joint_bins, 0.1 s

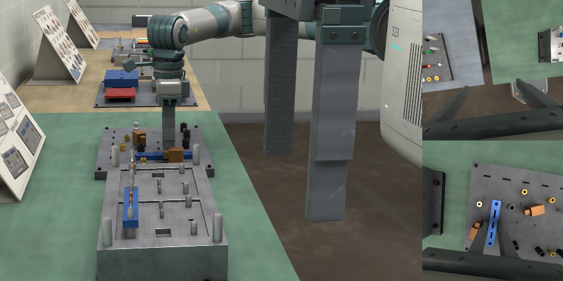R joints 84 64 -87 121 -94 89 -123, 500 -344 18, 0 0 -100, 0 -100 0, 27. L joints 126 76 -95 107 -72 116 -145, 446 503 278, 0 0 -100, 0 -100 0, 128. Torso joints 662. Base. Camera 570 937 435, -12 -95 -29, -99 12 1

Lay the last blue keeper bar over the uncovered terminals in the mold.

128 128 128 128 128 128 128 54 128 128 128 128 128 128 128 255 128 128 128 128
